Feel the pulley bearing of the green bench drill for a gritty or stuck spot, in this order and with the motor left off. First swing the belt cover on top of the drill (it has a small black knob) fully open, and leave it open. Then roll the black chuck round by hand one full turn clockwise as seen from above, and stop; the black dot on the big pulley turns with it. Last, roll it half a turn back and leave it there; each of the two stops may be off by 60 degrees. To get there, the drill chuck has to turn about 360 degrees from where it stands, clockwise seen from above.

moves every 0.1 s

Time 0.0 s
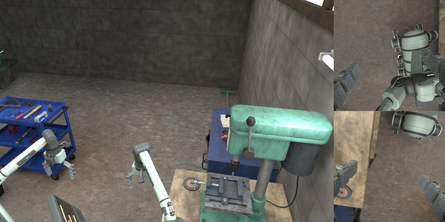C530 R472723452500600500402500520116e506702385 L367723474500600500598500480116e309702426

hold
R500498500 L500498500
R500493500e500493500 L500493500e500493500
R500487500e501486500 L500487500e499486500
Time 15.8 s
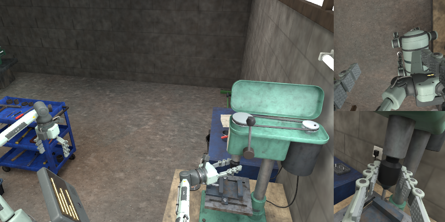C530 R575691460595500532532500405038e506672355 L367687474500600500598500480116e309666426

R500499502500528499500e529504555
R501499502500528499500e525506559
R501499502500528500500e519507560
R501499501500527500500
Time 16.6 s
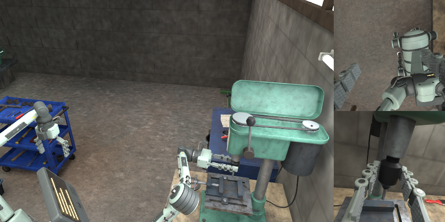C530 R575691461595500467467500405045e514673397 L367687474500600500598500480116e309665426

hold
hold
R500500500500500500500
R500500500500499500500
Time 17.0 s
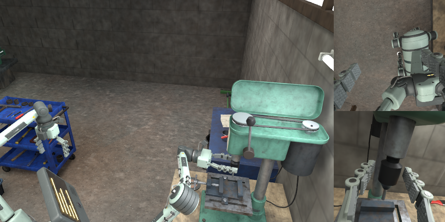C530 R575691461595500468468500405060e514673397 L367687474500600500598500480116e309665426

R501500500500490500500
R501500499500480500500e512507457
R501500497500474501500
R501500497500470501500e523529431
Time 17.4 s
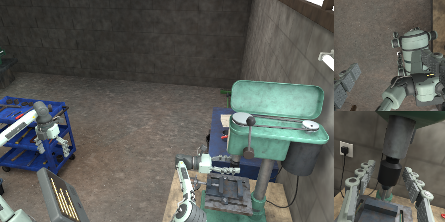C530 R575691460600500499499500400060e518676381 L367687474500600500598500480116e309666426

R500500499500468500500
R500500501500469499500e503527432
R500499501500469499500e481510436
R499499498500469500500e477514437
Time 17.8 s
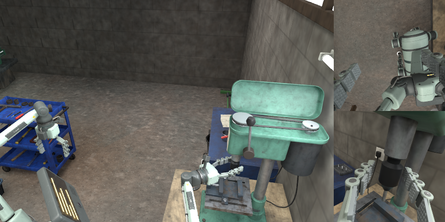C530 R575691461589499546546499411060e520687351 L367687474500600500598500480116e309665426

R500500497500468501500
R502501498500468501500
R502500499500468501500
R501499499500469501500
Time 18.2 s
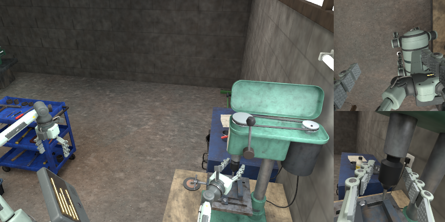C530 R575692460556500583583500444060e513697330 L367687474500600500598500480116e309665426

R501497498500470500500
R502497499500469499500e496486508
R501497500500466500500e518505515
R501501500500464501500
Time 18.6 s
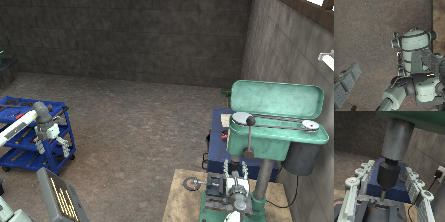C530 R576690459510500599599500490060e513695333 L367687474500600500598500480116e309666426

R501503500500469500500
R500501501500476500468
R499499501500486500500
hold
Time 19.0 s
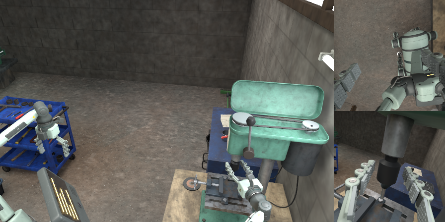C530 R577691459480500598598500520059e525700343 L367687474500600500598500480116e309666426

hold
hold
hold
hold
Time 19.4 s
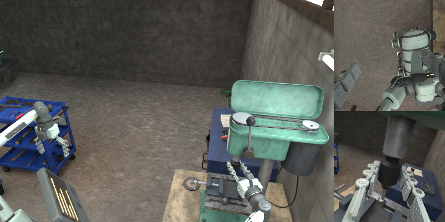C530 R576691459480500598598500520039e525701343 L367687474500600500598500480116e309666426

hold
hold
R501499500500506500500
R501499500500514500500
R500499500500522500500
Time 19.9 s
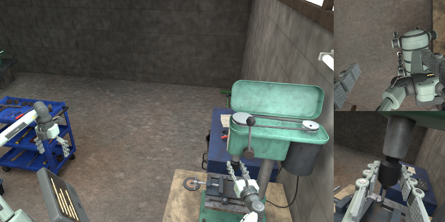C530 R576691460495500600600500505039e521699339 L367687474500600500598500480116e309666426

R500499500500527500500
R500499500500529500500
R500499500500529500500
R500499500500528500500
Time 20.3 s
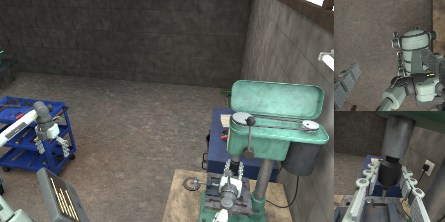C530 R576691460540500592592500460038e510695330 L367687474500600500598500480116e309666426

R500499500500528500500
R500499500500528500500e502488512
R500499501500528500500e516495520
R500499501500528500500e525497531
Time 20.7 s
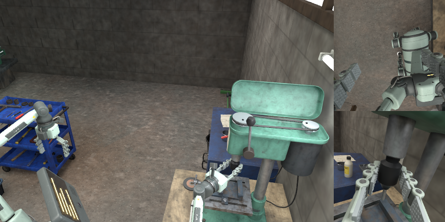C530 R575691460577500564564500423038e512691335 L367687474500600500598500480116e309666426

R500499501500528500500
R500499501500528500500e516479551
R500499501500528500500e516482558
R501499501500528499500e511484562
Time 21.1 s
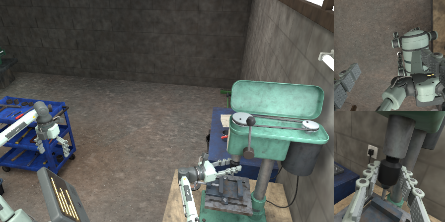C530 R575691460597500524524500403038e519683357 L367687474500600500598500480116e309665426

R501499501500529499500e506486564
R501499501500529500500
R501499501500528500500
R501499501500523499500
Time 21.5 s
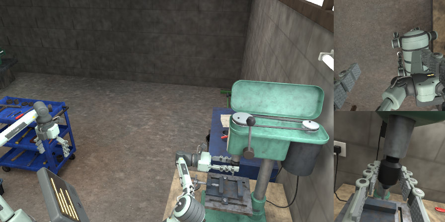C530 R575691460598501479479500402038e518675387 L367687474500600500598500480116e309666426

R501499501499516499521
R501499501499509499500
hold
hold
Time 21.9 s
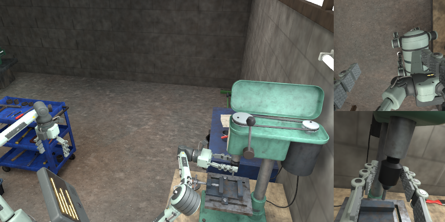C530 R575691461594500467467500406054e515674397 L367687474500600500598500480116e309666426

hold
hold
hold
hold
R501500499500490500500
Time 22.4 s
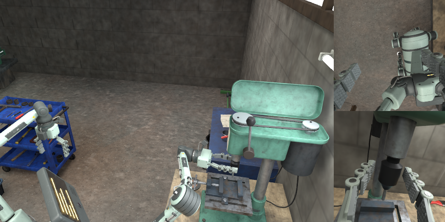C530 R575691461595499468468500405060e515674397 L367687474500600500598500480116e309666426

R501500499500480500500
R500500497501473501500e518516440
R500500498500470501500e524531431
R501500499500469500500e520538430
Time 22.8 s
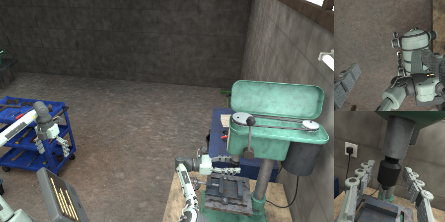C530 R575691460600500505505500400060e523681373 L367687474500600500598500480116e309666426

R500500501500469499500e503527434
R499499501500470500500e484513437
R499499499500469500500e477514438
R500500498500468501500
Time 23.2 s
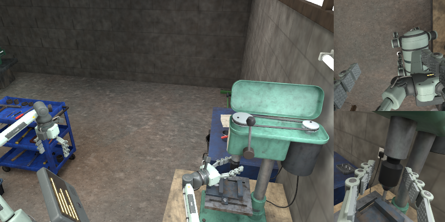C530 R575691460586499551551499414060e519691344 L367687474500600500598500480116e309666426

R502501498500468501500
R502500499500468501500
R501499499500469501500
R501497499500470500500
